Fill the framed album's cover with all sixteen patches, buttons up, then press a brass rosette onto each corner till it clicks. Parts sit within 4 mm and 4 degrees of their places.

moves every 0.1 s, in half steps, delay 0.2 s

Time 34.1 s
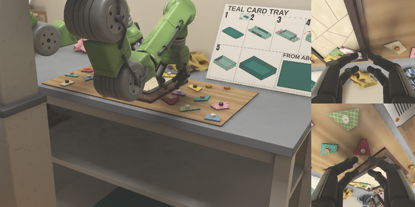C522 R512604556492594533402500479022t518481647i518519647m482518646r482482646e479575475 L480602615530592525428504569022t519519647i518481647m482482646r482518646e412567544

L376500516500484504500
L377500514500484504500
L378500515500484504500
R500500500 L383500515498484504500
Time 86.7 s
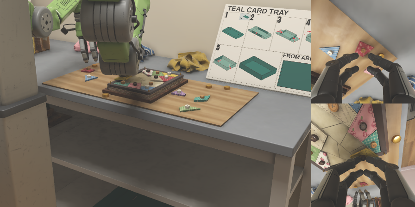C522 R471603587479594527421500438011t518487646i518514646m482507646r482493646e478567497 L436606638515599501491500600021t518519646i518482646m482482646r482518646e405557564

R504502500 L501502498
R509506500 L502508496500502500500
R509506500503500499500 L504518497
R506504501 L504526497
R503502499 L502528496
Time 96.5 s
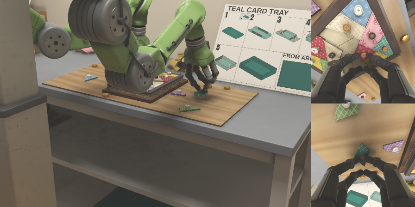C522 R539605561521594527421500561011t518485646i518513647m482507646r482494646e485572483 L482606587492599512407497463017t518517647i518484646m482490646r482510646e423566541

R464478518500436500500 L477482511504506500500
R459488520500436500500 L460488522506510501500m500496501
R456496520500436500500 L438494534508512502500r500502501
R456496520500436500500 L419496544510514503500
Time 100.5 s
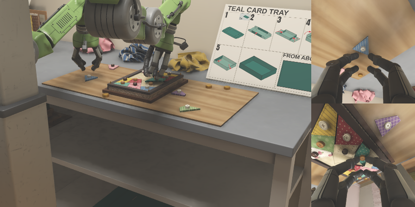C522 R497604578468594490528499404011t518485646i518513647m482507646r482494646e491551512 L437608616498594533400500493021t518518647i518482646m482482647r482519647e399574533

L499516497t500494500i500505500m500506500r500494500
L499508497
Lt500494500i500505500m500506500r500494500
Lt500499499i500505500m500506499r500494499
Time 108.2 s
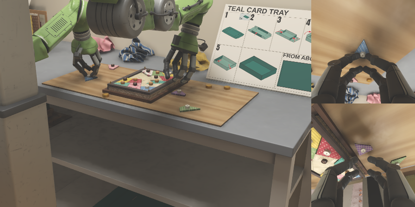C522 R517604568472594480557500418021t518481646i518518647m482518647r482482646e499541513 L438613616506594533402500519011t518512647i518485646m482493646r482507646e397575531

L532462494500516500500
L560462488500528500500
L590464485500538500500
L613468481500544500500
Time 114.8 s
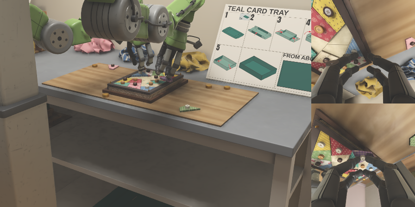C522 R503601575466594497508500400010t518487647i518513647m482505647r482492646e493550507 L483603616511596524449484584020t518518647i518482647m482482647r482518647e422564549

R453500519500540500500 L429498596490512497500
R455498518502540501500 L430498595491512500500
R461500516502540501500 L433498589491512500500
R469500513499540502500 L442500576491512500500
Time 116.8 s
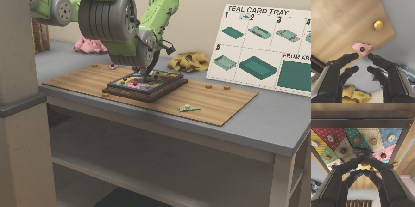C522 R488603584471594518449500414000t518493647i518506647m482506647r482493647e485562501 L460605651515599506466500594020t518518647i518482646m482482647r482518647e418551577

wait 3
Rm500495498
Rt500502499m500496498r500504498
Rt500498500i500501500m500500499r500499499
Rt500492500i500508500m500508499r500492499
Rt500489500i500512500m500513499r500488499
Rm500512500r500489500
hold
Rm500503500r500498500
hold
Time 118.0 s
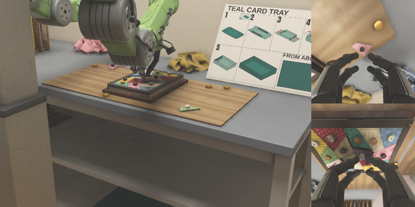C522 R488603584471594518449500414019t518482647i518517647m482518647r482482646e485562501 L460605651515599506466500594020t518518647i518482646m482482647r482518647e418551577

hold
R503500499498502504500
R504502502498502508500
R505506503496504512500
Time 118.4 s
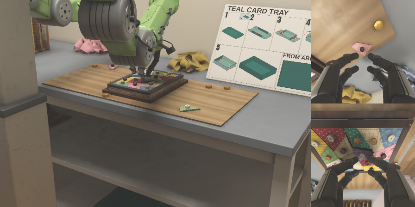C522 R489603584469594517448499414020t518482647i518518647m482519646r482482646e485562501 L460605651515599506466500594020t518518647i518482646m482482647r482518647e418551577

R504510502495504513500
R502508501497504510500
R501508498499502506500
hold
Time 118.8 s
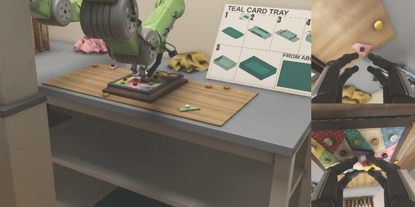C522 R489605585463591516447493416020t518482647i518518647m482519646r482482646e487562503 L460605651515599506466500594020t518518647i518482646m482482647r482518647e418551577

R499502497
Rt500501500
Rt500505500i500496500m500496500r500504500
hold
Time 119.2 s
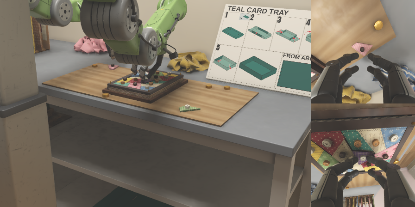C522 R489606585461591516447492416020t518482647i518518646m482519646r482482646e488562503 L460605651515599506466500594020t518518647i518482646m482482647r482518647e418551577

Rt500500499m500496500
Rt500499499i500501500m500496500r500504500
Rm500496500r500504500
Rm500496500r500504500
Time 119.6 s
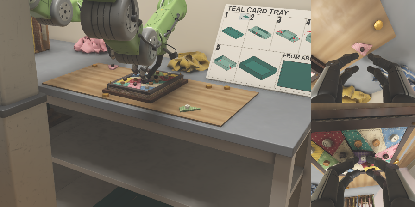C522 R489606585461591516447492416016t518482646i518515646m482514646r482486646e488562503 L460605651515599506466500594020t518518647i518482646m482482647r482518647e418551577

Rm500495500r500504500
Ri500502501m500495500r500504500
Rm500495500r500504500
Rm500495500r500504500
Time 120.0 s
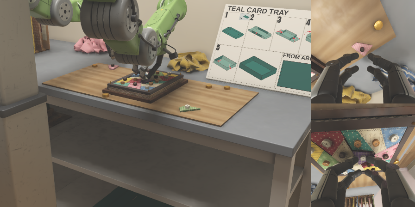C522 R489606585461591516447492416017t518482646i518515646m482509646r482490646e488562503 L460605651515599506466500594020t518518647i518482646m482482647r482518647e418551577

Rr500504500
Rt500502500i500498500m500497499r500502499
R499498497m500498498
R499496497t500503499m500497498r500503498
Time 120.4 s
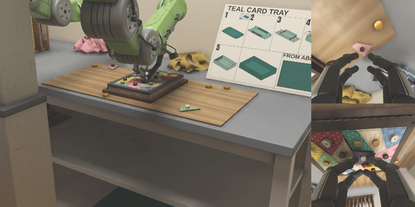C522 R489606585461591516447492416017t518482646i518515646m482506647r482493647e488562503 L460605651515599506466500594020t518518647i518482646m482482647r482518647e418551577

R499494497501500498500
R499492497502498492500
R498492495500496487500i500498499
R498496495502496483500
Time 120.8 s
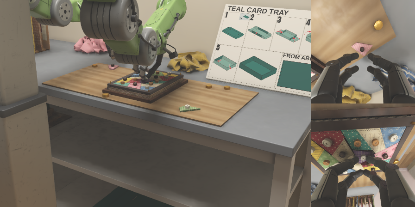C522 R489605585465592516447494415013t518485646i518514646m482506646r482493646e487562503 L460605651515599506466500594020t518518647i518482646m482482647r482518647e418551577

R497498496501496485500
R497498496501496489500t500502501i500498501m500498500r500503500
R499498497501498494500
Rt500503501i500498501r500503500
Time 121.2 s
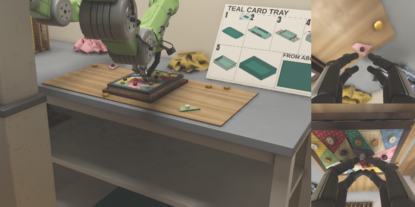C522 R489605584473595515449499414011t518486646i518513645m482506646r482493646e485562502 L460605651515599506466500594020t518518647i518482646m482482647r482518647e418551577

Rt500504501i500496501r500503500
Rt500505500i500496500
Rt500505500i500495500
Rt500506499i500495499
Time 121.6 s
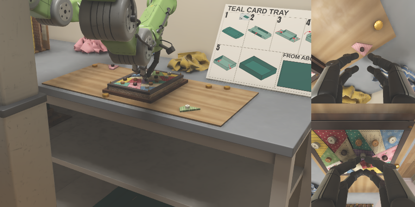C522 R489605584474595515449500414002t518491647i518509647m482507647r482494647e485562502 L460605651515599506466500594020t518518647i518482646m482482647r482518647e418551577

Rt500502499i500496499m500494498r500506498
Rt500502499
Rr500507498
hold
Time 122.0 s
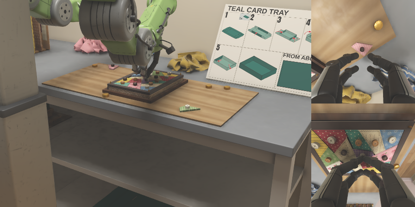C522 R489605584474595515449500414000t518493646i518507647m482507647r482494648e485562502 L460605651515599506466500594020t518518647i518482646m482482647r482518647e418551577

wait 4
Rt500500499i500498499m500496498r500504498 L500502496
Rt500495500i500504500m500503499r500496499 L501510494
Rt500490500i500510500m500509499r500489499 L501522494
Rt500490500i500511500m500511499r500487499 L501530494
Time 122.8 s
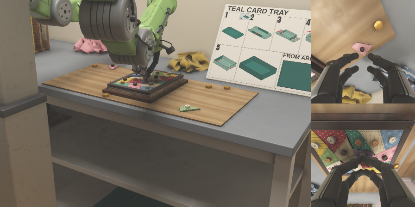C522 R489605584474595515449500414000t518493646i518507647m482507648r482495648e485562502 L460606651515599506466500594020t518518647i518482646m482482647r482518647e418551577

R501498498502500501500t500493500m500509500r500490500 L502530496
R501498498503500504500 L502528496t500497500i500502500m500503500r500497500
R503500499 L501516498t500495500i500504500m500505500r500495500
R503502499501500503500 L499506497t500495500i500504500m500505500r500495500
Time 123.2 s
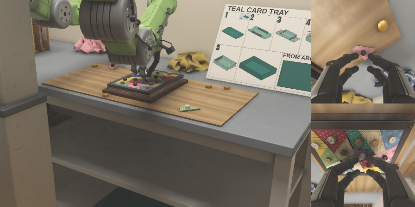C522 R489605584473595516449500414020t518482646i518518647m482518647r482482647e485562502 L460613650515599506466500594019t518517647i518482646m482482647r482518647e418552577

R501504498501500503500 Lt500495500i500504500m500505500r500495500
R499506497 Lt500495500i500504500m500505500r500495500
R499506497 L499504497t500499500i500500501m500505500r500495500
Lm500505500r500495500
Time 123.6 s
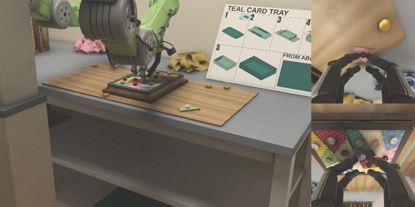C522 R489606584471594517449500414021t518482646i518518647m482518647r482482647e485562502 L460613651515599506466499594012t518513647i518485647m482488647r482512647e418553577

R498500495 Lm500505500r500495500
R499500493 Lt500498500i500501500m500503500r500497500
R497500492 Lt500496499i500504499m500503499r500497499
Lm500502498r500498498
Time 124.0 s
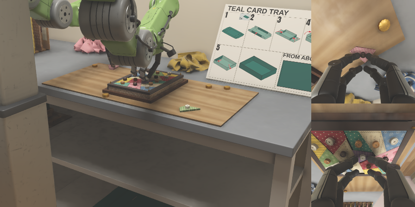C522 R489606584472594517449500414021t518482646i518518647m482518647r482482647e485563501 L460613650515599506466500594012t518513647i518485647m482493647r482507647e418552577

R498498495 Lt500495498i500505498m500503498r500497498
R498498495
hold
hold
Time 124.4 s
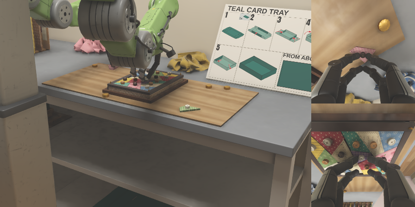C522 R489606583472594517449500414021t518482646i518518647m482518647r482482647e485563500 L460613651515599506466499594011t518512647i518485646m482493646r482507646e418552577

hold
hold
hold
R499496497 L499500497
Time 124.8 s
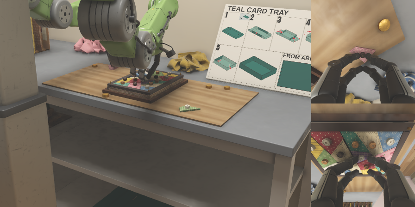C522 R489606583472594517449500414021t518482646i518518647m482518647r482482647e485563500 L460613651515599506466499594011t518512647i518485646m482493646r482507646e418552577

R499492497 L500496496
R502484496500504500500 L500484496
R503478495500508500500 L501468494
R509482487502524501500 L508460484500496500500
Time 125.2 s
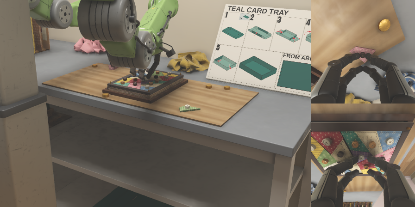C522 R489605583472594517449500414021t518482646i518518647m482518647r482482647e485563500 L460613650515599506466500594010t518512647i518485646m482493646r482507646e418553576

R519488480502540501500 L517460471500494500500
R531494466500552500500 L530462454500492500500
R541498454500558500500 L539468441500490500500
R552500441500560500500 L550478427500490500500
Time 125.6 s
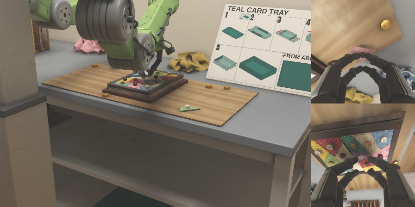C522 R492602580476594523431500427021t518482646i518518647m482518647r482482647e483565493 L463605646515599506463499593010t518512647i518485646m482493646r482507646e419554573

R558500433500560500500 L558488417498490499500
R561500428500560500500 L560496412497490501500
R562500426499560502500 L560500412499490502500
R563502424499562502500 L561500410500488500500
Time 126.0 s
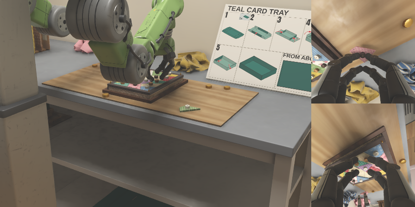C522 R503602567488594532406500465021t518482646i518518647m482518647r482482647e480569479 L473601630514599508456500590010t518512647i518485646m482493646r482507646e422558562

R562502426498562499500 L560500412498490499500
R557500432498560499500 L554498420498490499500
R551500438498560499500 L548498428498490499500
R544502448498560499500 L541500440498490499500
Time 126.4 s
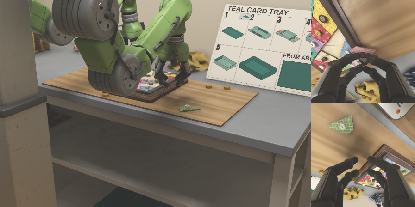C522 R518602549505594534401499516021t518482646i518518647m482518647r482482647e475571468 L487601609513599509448499585010t518512647i518485646m482493646r482507646e425561553

R535504457499560497500 L532502454500490500500
R527506469501552498500 L522506466500492500500
R515508479500540500500 L512510477498494499500
R508508488500524500500 L506510488498496499500
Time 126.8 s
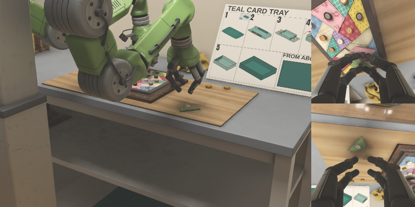C522 R527603539519594529417499556021t518482646i518518647m482518647r482482647e471571463 L494602598512599510442499581010t518512647i518485646m482493646r482507646e427562548

R501508494498512499500 L503506495
R498504499 L499504497
hold
hold
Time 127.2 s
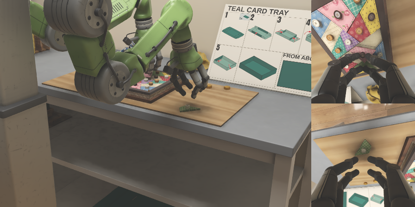C522 R528604537522594526424500565021t518482646i518518647m482518647r482482647e471572463 L496604596512599509440500580010t518512647i518485646m482493646r482507646e427563547

hold
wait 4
R497504501 L496500503500498500500
R496510503 L494502504500494500500
R496522503 L494504504
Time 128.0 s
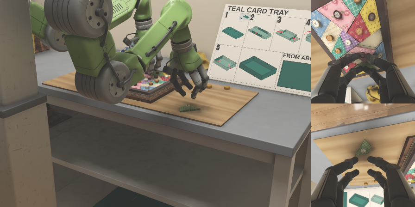C522 R528605538522594526424500565021t518482646i518518647m482518647r482482647e471572463 L495604597512599509440500580010t518512647i518485646m482493646r482507646e427563547

R496530503 L495504502
R496532503
R498528499t500502500i500497500m500497500r500503500
R496518498t500504500i500495500m500495500r500505500
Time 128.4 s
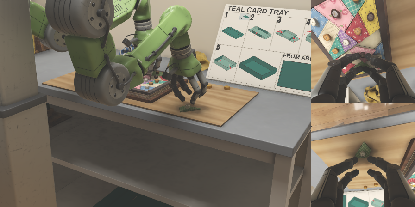C522 R527611538522594526424500565021t518482646i518518647m482518647r482482647e470573462 L495605597512599509438500579010t518512647i518485646m482493646r482507646e427563547

R496508498t500504500i500495500m500495500r500505500
Rt500504500i500495500m500495500r500506500
R499504497t500499500i500495500m500495500r500506500
Rt500499500i500495500m500495500r500506500
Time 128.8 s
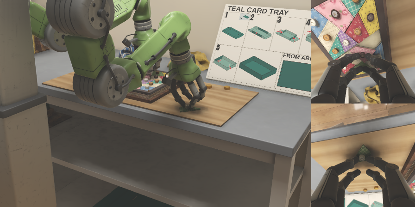C522 R527613538522594526424500565014t518484647i518514647m482513647r482488647e470573461 L494605597512599509438500579010t518512647i518485646m482493646r482507646e427563547

Ri500495500m500495500r500506500
Ri500495500m500495500r500506500 L500500500499498502500
Rt500501500i500499500m500497500r500502500 L501500498501498503500
Rt500504499i500497499m500497498r500503498 L501500498
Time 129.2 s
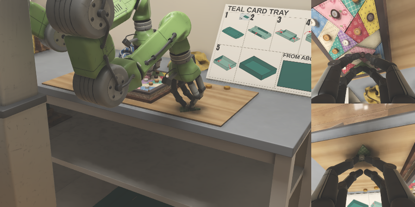C522 R527613538522594526424500565012t518482647i518510647m482508647r482493647e470573461 L495605597512599509438500578010t518512647i518485646m482493646r482507646e427563548

L501502498
L501504498
Ri500497499 L500506500
L501506503
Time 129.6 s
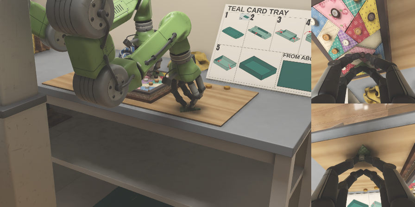C522 R527613538522594526424500565012t518483647i518511647m482507646r482494646e470573461 L495606597511599510438499578010t518512647i518485646m482493646r482507646e427563547

L501504503
L502502501
hold
hold
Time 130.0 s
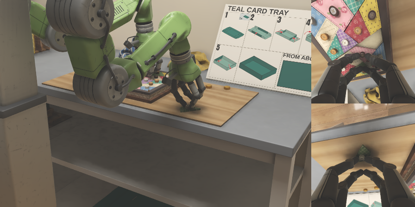C522 R527613538522594526424500565012t518483647i518511646m482507646r482494646e470573461 L495607597511599510438499578010t518511647i518485646m482493646r482507646e428563548

hold
R498502499 Lt500499500i500503500m500501500r500499500
R498500499 Lt500501500i500501500m500501500r500499500
Li500499500m500499500r500501500
Lt500502500i500498500m500498500r500502500
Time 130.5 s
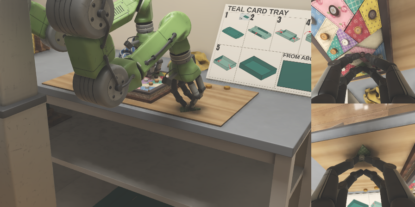C522 R527613538522594526424500565012t518483647i518511646m482507646r482494646e470573462 L495607597511599510438499578011t518512647i518485647m482493646r482507646e428563548

R498496499 L497498501t500502500i500497500m500497500r500503500
R498492499 L498494499t500503500i500497500m500497500r500503500
R498482499r500503499 L498484499500504500500t500505500i500494500m500491500r500509500
R495470502500502500500i500497499 L495478502500510500500i500497500
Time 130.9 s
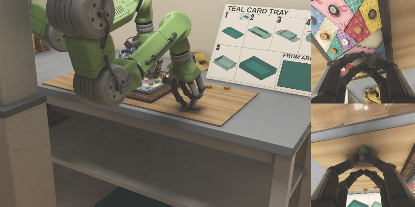C522 R527612538522594526424500565010t518484647i518511646m482507646r482494646e470573462 L495607598511599510438499578016t518514647i518483647m482491646r482509646e428563548

R488464510500508500500m500497499 L487480509500524500500i500499500m500493500r500507500
R480464521500512500500 L478490516500540500500m500496500r500504500
R470466537500516500500 L462494530500554500500t500505499i500497499m500493500r500507500
R460468549500518500500 L449498544500560500500t500505500i500497500
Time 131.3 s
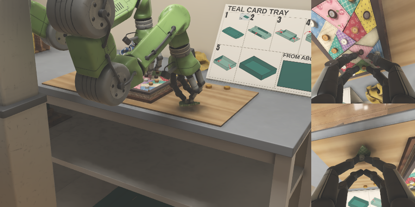C522 R526606540523594525427500568010t518484647i518511646m482507646r482494646e472572464 L494603599512599508449499586023t518519647i518479647m482483646r482517646e427562549

R448478563500516500500 L436500555500562500500
R441490573500516500500 L426500563500564500500
R437496576502518501500 L418500569500564500500
R436498578502518501500 L417498572500564500500
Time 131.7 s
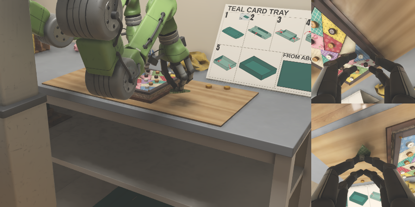C522 R516601554527594521437500578010t518484647i518511646m482507646r482494646e477572473 L481603611514599501497499600031t518523647i518477647m482477646r482523646e422560555

R436498578502516501500 L417498572500564500500
R436498578502516501500 L416498569500564500500
R437498576500518500500 L416498569502562501500
R438498574500518500500 L417498568502562501500
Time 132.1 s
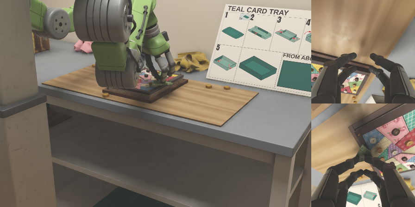C522 R504601570529594518447500585010t518484647i518511646m482507646r482494646e477570489 L466603626514599494538500593031t518523647i518477647m482476646r482524646e417555566

R443496568502516501500 L421498563502564501500
R450498560502516501500 L429498556500564500500
R460500549502516501500 L441498546502564501500
R468500537501516503500 L452500534502562501500
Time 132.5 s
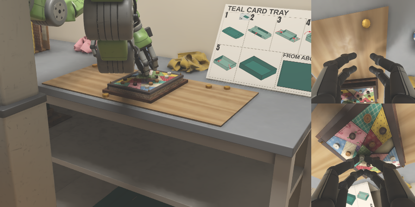C522 R492601586532594514459501591010t518484647i518511646m482507646r482494646e474565505 L448603641510599488576500566031t518523647i518477647m482476646r482524646e413546578

R478504525501514503500 L464504522502554501500
R486506515502512501500 L475508514502542501500
R492508507 L487508507502526501500
R497506501502502501500 L496508500500512500500
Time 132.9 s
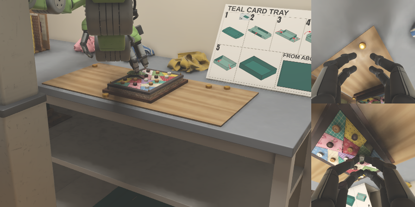C522 R486602594533594510470501595010t518484647i518511646m482507646r482494646e471562514 L439605648505599485596500529031t518523647i518477647m482476646r482524646e412540584

R501504498
hold
hold
hold
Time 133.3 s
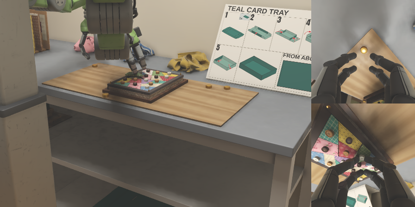C522 R485603595533594510471500596010t518484647i518511646m482507646r482494646e471562514 L437606649503599484598500520031t518523647i518477647m482476646r482524646e412540585

hold
hold
R503498495 L503498495
hold
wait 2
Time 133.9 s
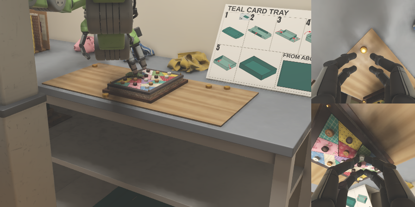C522 R486603595533594510471500596010t518484647i518511646m482507646r482494646e471562514 L438606649503599485598500520031t518523647i518477647m482476646r482524646e412540585

R498502499497504496500 L500502496
R496502503496506496500 L501508494
R494502504496504496500 L503520495
R497502501 L503530495
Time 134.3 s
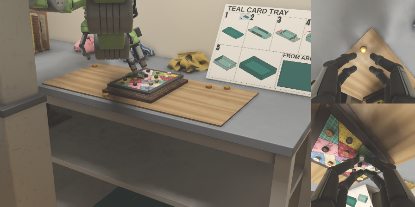C522 R485603596535593507474503597010t518484647i518511646m482507646r482494646e471561515 L438608649503599485598500520031t518523647i518477647m482476646r482524646e412541584

L503530495
R501498498 L502524496t500496500i500503500m500502500r500498500
L500516496502498501500t500494500i500505500m500505500r500495500
L500508496i500505500
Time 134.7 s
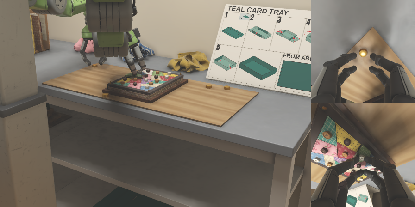C522 R485604596536593506474504597010t518484647i518511646m482507646r482494646e470560516 L438614648503599484598500520028t518521647i518478647m482477646r482523646e413543585

Lt500494500i500505500m500505500r500495500
Lt500494500i500506500m500505500r500495500
R501500498 Lt500494499m500505500
R501500498 Lt500500499i500501499m500505500r500495500
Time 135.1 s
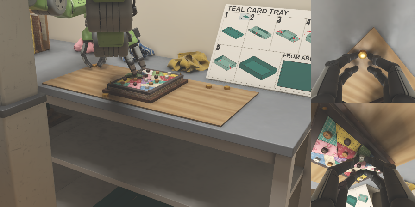C522 R485604596536593506474503597010t518484647i518511646m482507646r482494646e470560516 L438615648503599485598500521020t518516647i518480647m482482646r482518646e413543584

Lm500505500r500495500
Lm500505500r500495500
R502498496 Lm500505500r500495500
R507498495499502502500 Li500501500m500505500r500495500
